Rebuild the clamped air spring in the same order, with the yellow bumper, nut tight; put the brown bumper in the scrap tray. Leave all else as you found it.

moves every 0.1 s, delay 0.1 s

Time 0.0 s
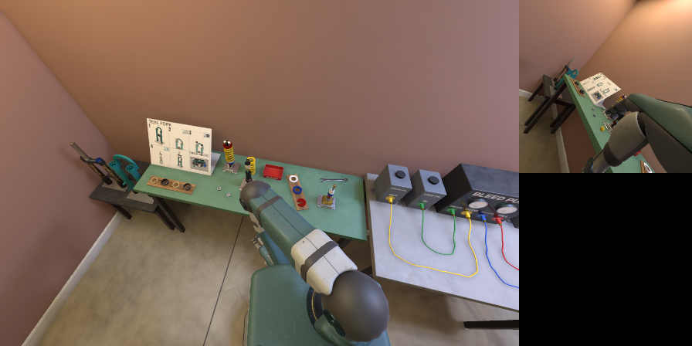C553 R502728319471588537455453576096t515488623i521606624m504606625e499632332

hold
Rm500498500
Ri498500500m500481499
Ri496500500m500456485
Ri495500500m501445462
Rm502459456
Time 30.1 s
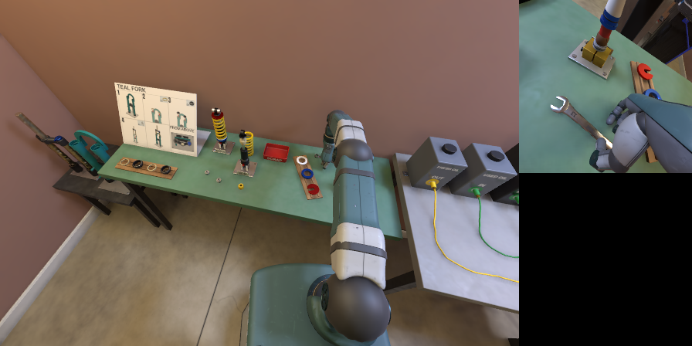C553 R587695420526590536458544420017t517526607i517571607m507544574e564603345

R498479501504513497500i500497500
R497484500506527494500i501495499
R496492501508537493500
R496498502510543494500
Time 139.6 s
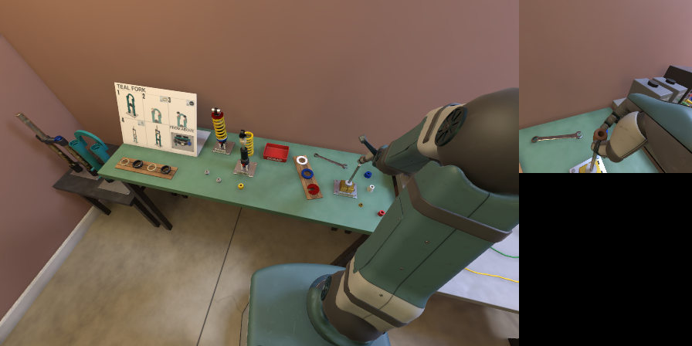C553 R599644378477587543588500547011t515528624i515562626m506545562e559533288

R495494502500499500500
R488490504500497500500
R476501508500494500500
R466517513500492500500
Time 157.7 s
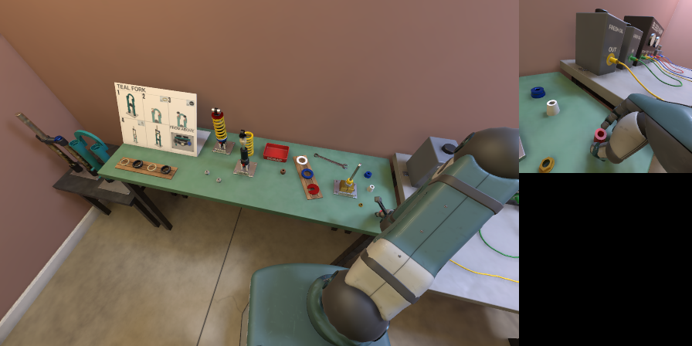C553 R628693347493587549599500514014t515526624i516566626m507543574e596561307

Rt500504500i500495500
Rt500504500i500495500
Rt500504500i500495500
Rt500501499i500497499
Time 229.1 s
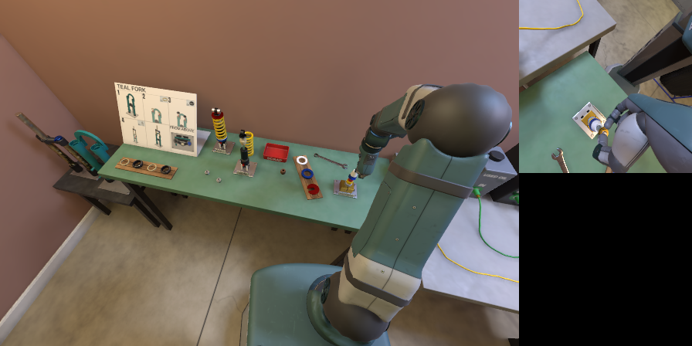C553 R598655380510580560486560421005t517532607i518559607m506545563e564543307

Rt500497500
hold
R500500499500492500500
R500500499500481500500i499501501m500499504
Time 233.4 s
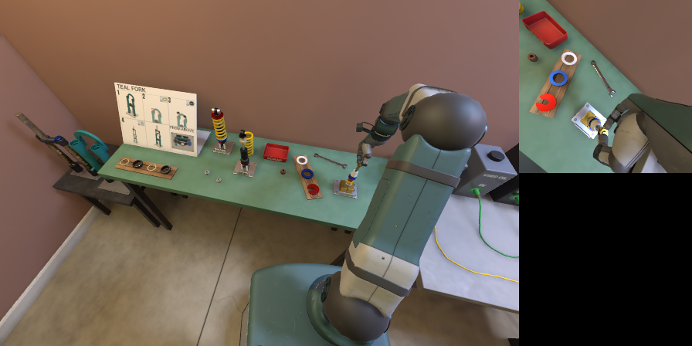C553 R599655378473580446536560572003t517533607i518558607m506544565e571551314

R500501496500557500500t502508495m500501498
R499501496500557500500
R498501496500556500500
R498501497500555500500
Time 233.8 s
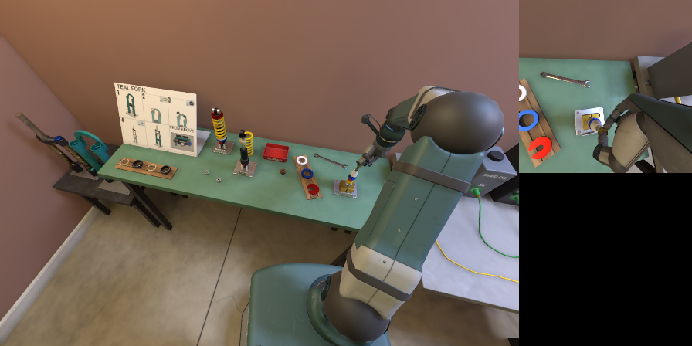C553 R598655378442580484577560521004t517533607i518558607m506544563e571547310

R497501497500555500500
R497501498500554500500
R496501498500548501500
R496501499499539501500
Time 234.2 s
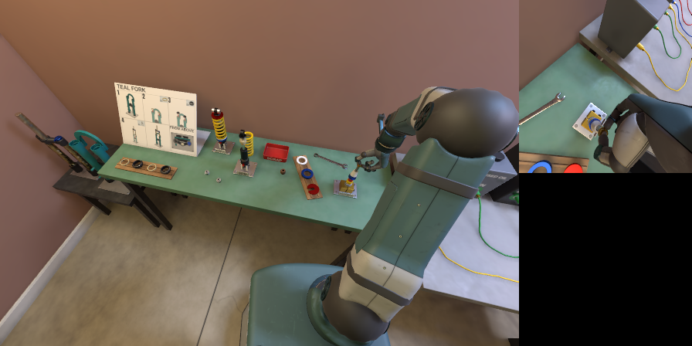C553 R597655379448580531569560461004t516533607i518559607m506544563e568544307

R497501500500526500500
R499501501500511500500
hold
R499501502
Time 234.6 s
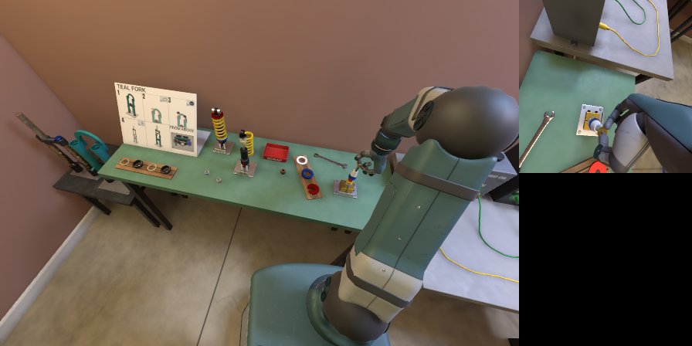C553 R597655379460580545554560442004t516533607i518559607m506544563e567543306

Rt503508496i501494498
Rt501504498i500497499
Rt500499500i500499500
Rt500497500i500502500
Rt500495500i499504500
Rt500494500i499508501m500499503
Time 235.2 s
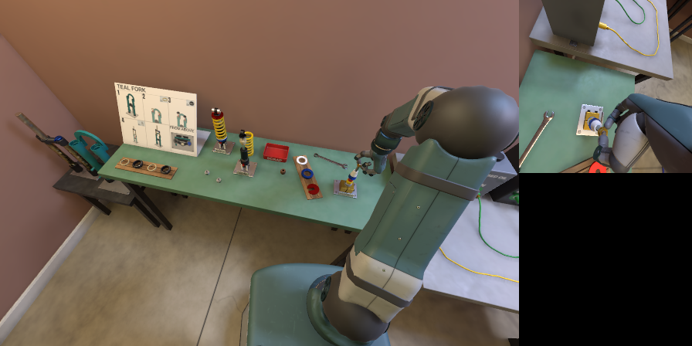C553 R597655379459580545554560441008t516530607i518561606m506544563e567544306

Rt501495500i499508501m500500506
Rt501498500i499505501m500500506
Ri500501500m500500506
Rm500500505
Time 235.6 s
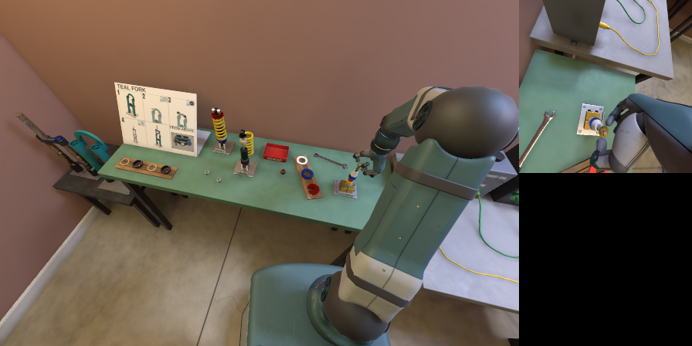C553 R597655379459580545554560441015t517526606i517568608m506544570e567544307

Rm500500504
R500497500
R500493500
R500491500m500500501
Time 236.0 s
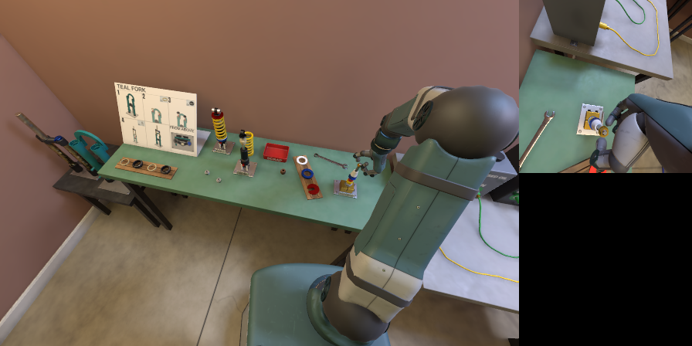C553 R597654379459580545554560441015t517526606i517567607m506544574e567543306

R500491500
R500494499
hold
R500499500
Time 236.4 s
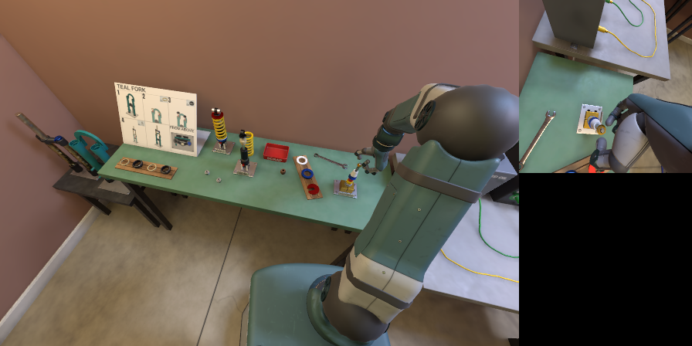C553 R597651379459580545554560441015t517526606i517567607m506544574e567542305

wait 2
R500499500
R499490501501498500500
R498482504502493499500
R493482512507479496500
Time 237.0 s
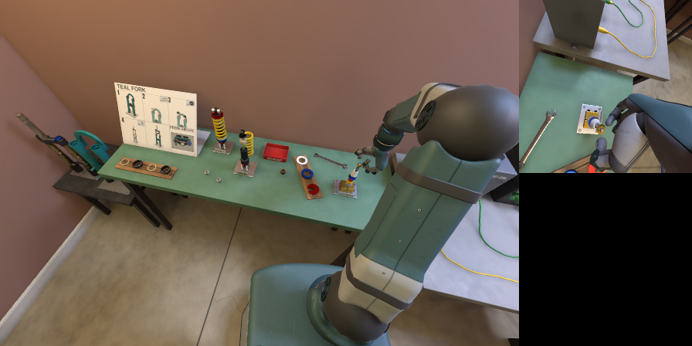C553 R597648379459580544556561443015t517526606i517567607m506544574e565541303

R488488519510465492500
R485491523512458489500
R485494524511458487500
R486504528510460486500
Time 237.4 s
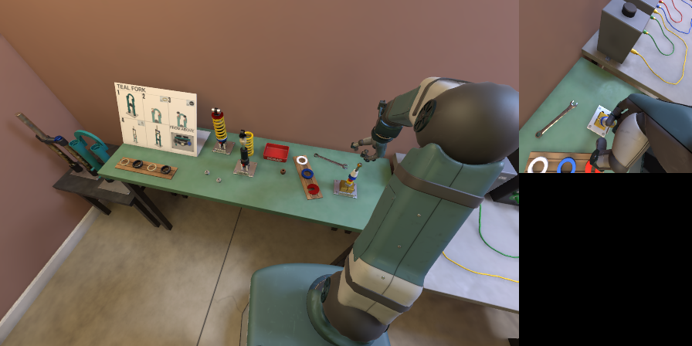C553 R591643387449580532581557488015t517526606i517567607m506544574e562539302

R488517531509464486500
R491531532507470487500
R493541531506475489500
R494545531506478489500
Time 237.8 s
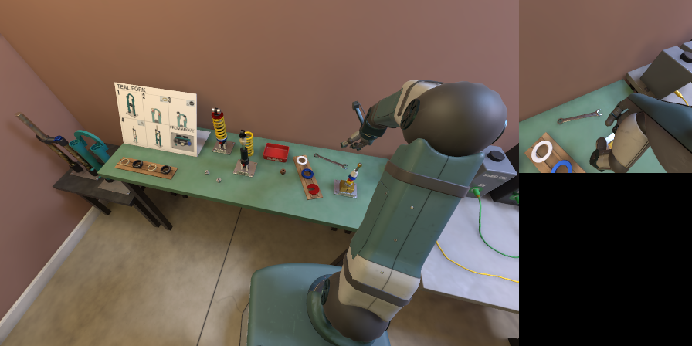C553 R588652399453587515584539537015t517526606i517567607m506544574e564546312

R495545531506478489500
R495545531505479488500
R495546530505479488500
R496544529506480488500
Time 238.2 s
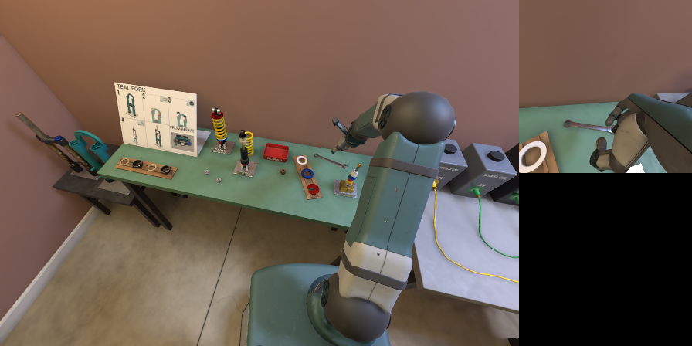C553 R586672413465593508572522566015t517526606i517567607m506544574e566560326

R496541527506482488500
R496532521504486491500
R497523515503491494500
R499512507502495497500
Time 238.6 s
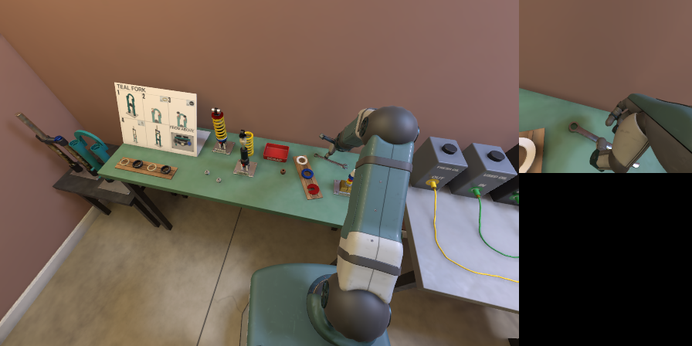C553 R585687423478597506556508582015t517526606i517567607m506544574e566573334

hold
R500500500
hold
hold
R500507500500500500500
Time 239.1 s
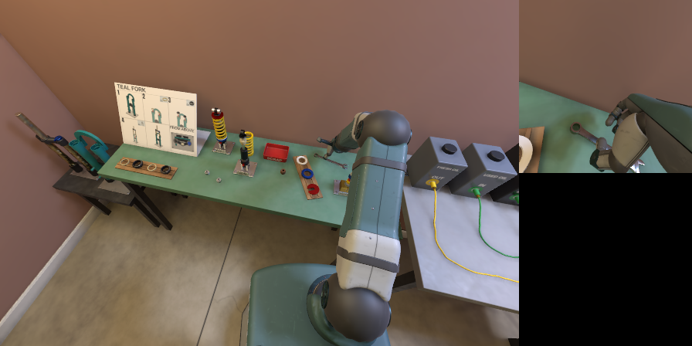C553 R585689424479598507554506584015t517526606i517567607m506544574e566574335

R501514500
R501518500
R501517499
R500513499
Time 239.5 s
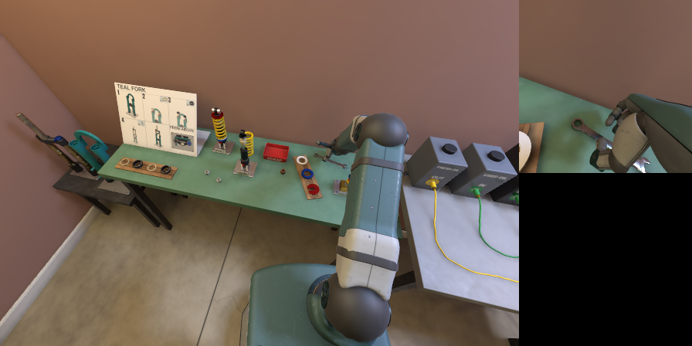C553 R585695424479598507554506584015t517526606i517567607m506544574e567578337

R500509500
R500505500
hold
hold
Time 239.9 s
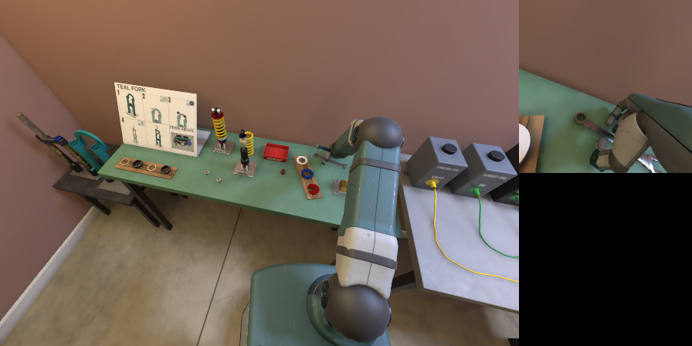C553 R585698424480598507554506584015t517526606i517567607m506544574e567580338

R500501500
hold
hold
Rt500505500i500496501
hold
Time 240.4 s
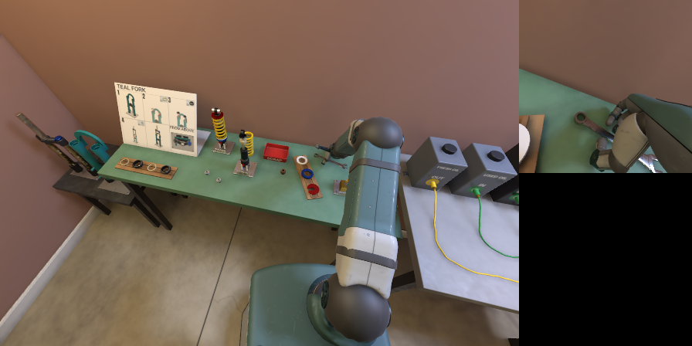C553 R585699424480598507554505584013t517527607i517567607m506544574e567580338

R500501500i500495501
Ri501495500
Rt501501500i501495500
R500501499t501502500i501495500
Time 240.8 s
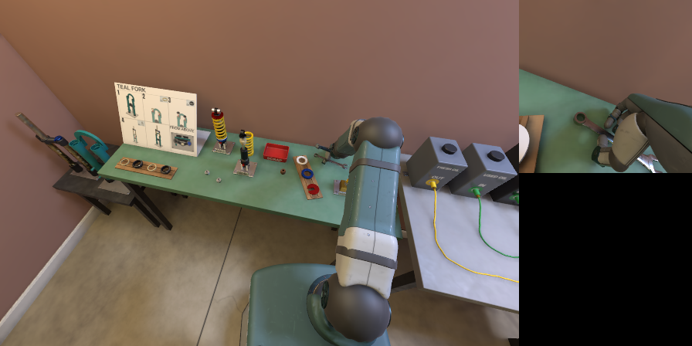C553 R585699424480598507554505584006t517531607i518560608m506544574e567580338

R500500500t500503500i500495500
R500500500t500503500i500495500
Rt500499499i500500499
Rt500501498i500498498m500500499
Rt500502498m500500497
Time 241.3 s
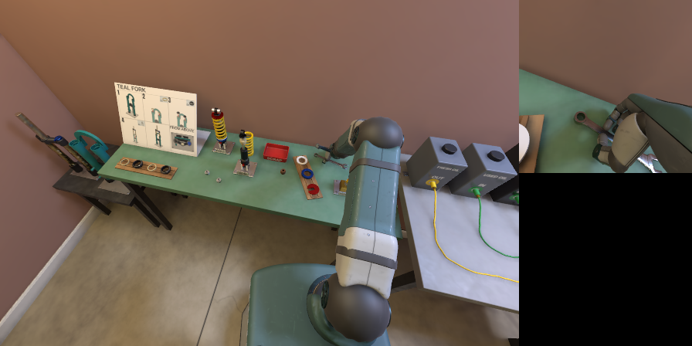C553 R585699424480598507554506584003t518532606i518557608m506544574e567580338

Rt500503499i500497499
R500500500t500503499m500500497
Rm500500497
R500501500m500500497
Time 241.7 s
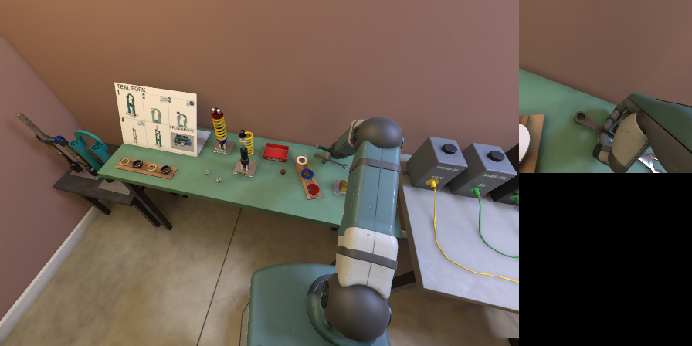C553 R585699424480598507554506584002t518534606i518557607m506544571e567580338

Ri501496498m500500497
hold
hold
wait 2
R500497500
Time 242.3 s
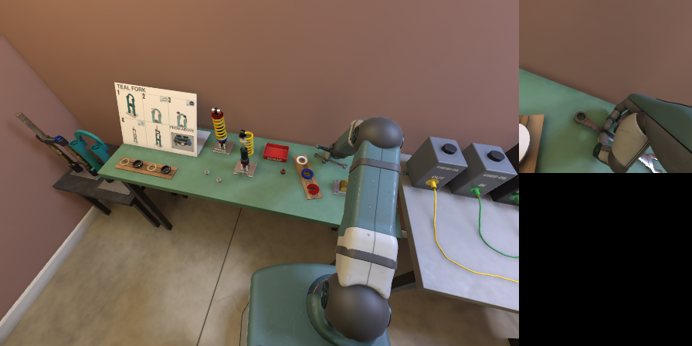C553 R585699424480598507554506584002t518534606i519557607m507544567e567580338

R500492500
R500488500
R500486500t500504498i500495498m500500498
R500485500t500502499i500497499
